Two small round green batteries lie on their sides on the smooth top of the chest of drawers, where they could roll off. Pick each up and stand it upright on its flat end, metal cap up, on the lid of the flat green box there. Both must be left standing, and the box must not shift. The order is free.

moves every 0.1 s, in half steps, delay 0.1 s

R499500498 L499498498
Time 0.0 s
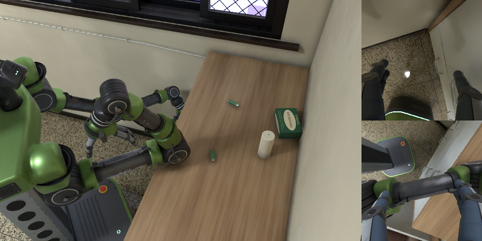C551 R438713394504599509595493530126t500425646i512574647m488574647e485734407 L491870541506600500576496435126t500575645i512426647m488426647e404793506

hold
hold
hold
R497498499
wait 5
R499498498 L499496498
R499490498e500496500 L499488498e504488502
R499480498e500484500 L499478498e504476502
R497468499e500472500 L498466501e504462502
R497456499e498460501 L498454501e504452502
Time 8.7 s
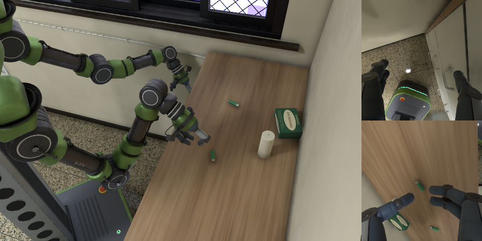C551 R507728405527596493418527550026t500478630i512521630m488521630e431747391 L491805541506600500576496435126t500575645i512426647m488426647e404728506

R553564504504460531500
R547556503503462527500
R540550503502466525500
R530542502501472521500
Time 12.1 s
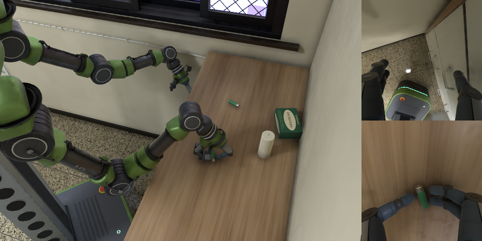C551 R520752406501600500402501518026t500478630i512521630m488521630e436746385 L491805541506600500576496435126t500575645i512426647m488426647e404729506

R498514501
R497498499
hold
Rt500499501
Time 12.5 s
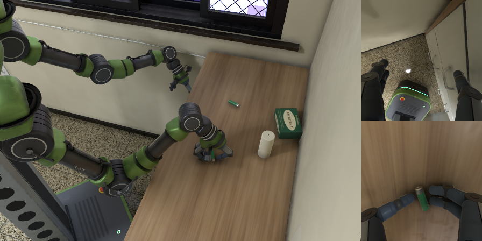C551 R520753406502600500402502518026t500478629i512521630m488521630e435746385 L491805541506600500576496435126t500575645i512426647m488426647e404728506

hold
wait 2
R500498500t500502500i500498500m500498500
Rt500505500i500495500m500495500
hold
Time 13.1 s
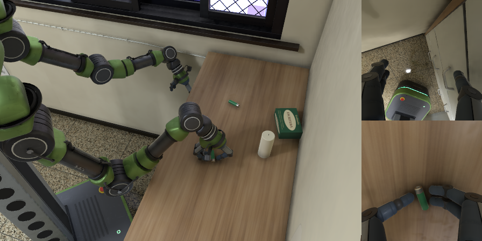C551 R520753407501600500402501518025t500478629i512520630m488520630e435746385 L491805541506600500576496435126t500575645i512426647m488426647e404729506

Rt500505500i500495500m500495500
Rt500505500i500495500m500495500
Rt500505500i500495500m500495500
Rt500505500i500495500m500495500
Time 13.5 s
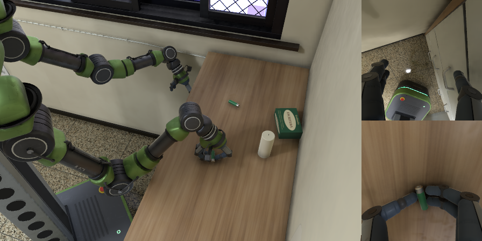C551 R520753407501600500402501518013t500484630i512514630m488515630e436746385 L491805541506600500576496435126t500575645i512426647m488426647e404729506

R497500499t500500499i500495500m500501500
Rt500502498i500499499m500498499
Rt500506496i500497498m500496498
Rt500509495i500496497m500493497
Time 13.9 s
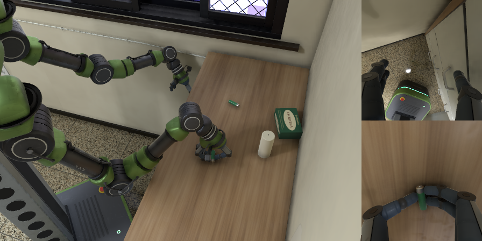C551 R520753407501600500402501518010t500485629i512512631m488514631e435746385 L491805541506600500576496435126t500575645i512426647m488426647e404728506

R499500498i500495497m500494497
R499502498m500494497
hold
hold
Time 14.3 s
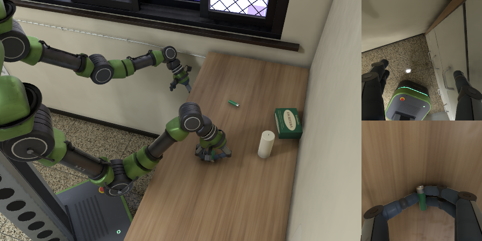C551 R520753407501600500402501518008t500487628i512512630m488513630e435746385 L491805541506600500576496435126t500575645i512426647m488426647e404728506

R499500498
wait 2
R499492498
R497482499
R497466499
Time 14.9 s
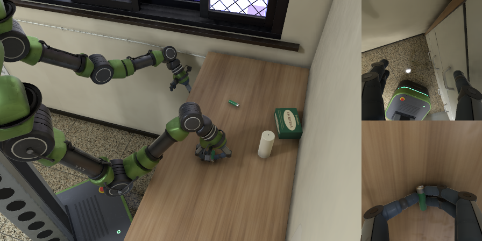C551 R520753406501600500402501518008t500487628i512512630m488513630e436746385 L491805541506600500576496435126t500575645i512426647m488426647e404728506

R500452500499498498500
R512448504496496493500
R525452510490492485500
R539464515484486475500
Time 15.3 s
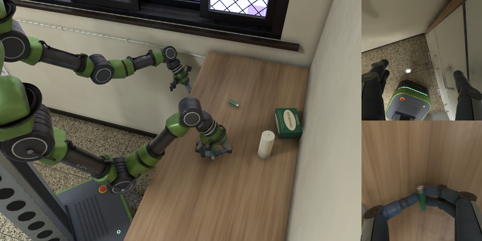C551 R521746407503600499401503517008t500487628i512512630m488513630e438745386 L491805541506600500576496435126t500575645i512426647m488426647e404729506

R547478517481480467500
R548488519480474463500
R546492520482470462500
R545490528482466462500
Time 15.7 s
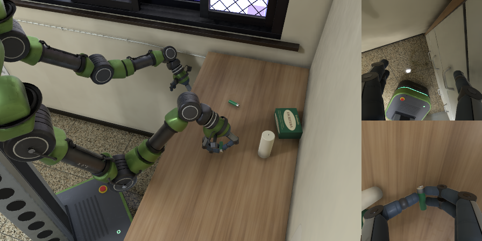C551 R529743409520597490402521505008t500487628i512512630m488513630e438744388 L491805541506600500576496435126t500575645i512426647m488426647e404729506

R548486538483464463500
R561480553479464468500
R577478567474466474500t500506498i500494497m500494497
R596476581465470480500
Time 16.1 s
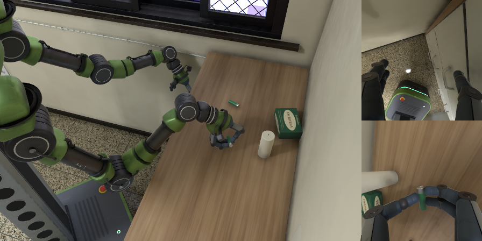C551 R538741415540591486409538484008t500487628i512512630m488513630e435746388 L491805541506600500576496435126t500575645i512426647m488426647e404729506

R607476588459476484500
R609478584454482485500
R607480576452486486500
R598482563450490485500
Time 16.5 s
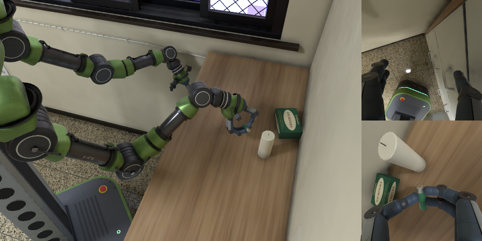C551 R555738428550582473416539464008t500487629i512512630m488513630e444739397 L491805541506600500576496435126t500575645i512426647m488426647e404729506

R592484550450492485500
R583486536450492485500
R577488524450492482500
R570490512452490481500
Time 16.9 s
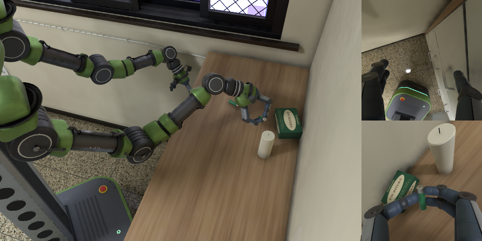C551 R570735436557568455420534450008t500487629i512512630m488513630e453729406 L491805541506600500576496435126t500575645i512426647m488426647e404729506

R562492503452488481500
R554492496452488481500
R551494491452486481500
R545496488454484480500
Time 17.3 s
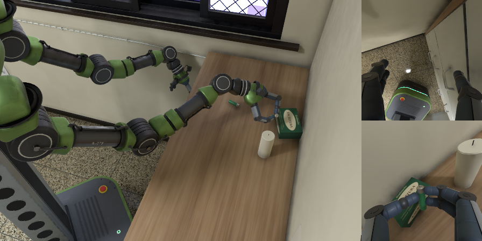C551 R580734437566548442426527438008t500487629i512512630m488513630e458723410 L491805541506600500576496435126t500575645i512426647m488426647e404729506

R541498485454484480500
R534500483454482480500
R528500481453482483500
R521502481457482485500
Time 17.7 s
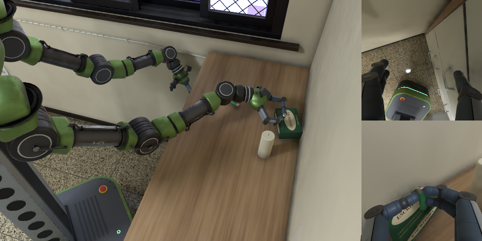C551 R587733435575525439435516426008t500487629i512512630m488513630e460721410 L491805541506600500576496435126t500575645i512426647m488426647e404729506

R516504485462484486500
R510504486468486487500
R505504490473488489500
R502506492481492493500
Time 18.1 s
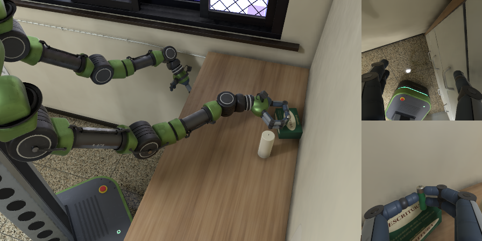C551 R590733432581507442442505419008t500487629i512512630m488513630e460723407 L491805541506600500576496435126t500575645i512426647m488426647e404729506

R498506494487494494500
Rt500507496
hold
hold
